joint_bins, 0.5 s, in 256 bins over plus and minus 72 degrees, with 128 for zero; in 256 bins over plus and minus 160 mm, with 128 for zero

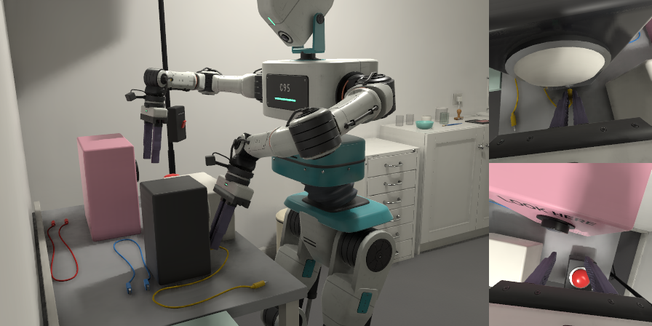R joints 93 80 -86 114 -91 90 -147, 415 -392 190, 14 1 -99, 1 -100 -1, 70. L joints 82 28 -107 122 47 -79 98, 420 69 51, 42 -3 -91, -8 -100 0, 10. Torso joints 380. Base. Camera 890 1086 520, -47 -85 -23, -87 49 -3

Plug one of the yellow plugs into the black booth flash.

128 128 128 128 128 128 128 140 128 128 129 125 129 130 126 1 128 128 128 128
